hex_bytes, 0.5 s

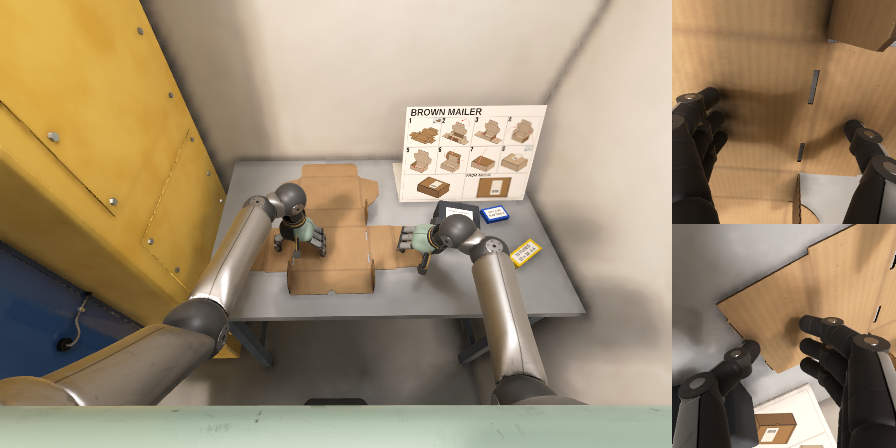R 224 760 468, -18 90 40, -94 -28 20, 37, tips 0 -32 147, 23 22 146, 0 22 146, -23 22 146. L -105 775 471, 1 100 5, -100 1 -2, 113, tips 0 67 145, 23 -65 147, 0 -64 147, -23 -64 147. Base. Head 0 54. Camera 1644, 0 81 58, 100 0 0

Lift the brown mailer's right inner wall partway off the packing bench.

7AC9356B5800800800D228008617E380080080080080080080080080080080080080080080038D8007F2801800800800800800800800800800800800800800800
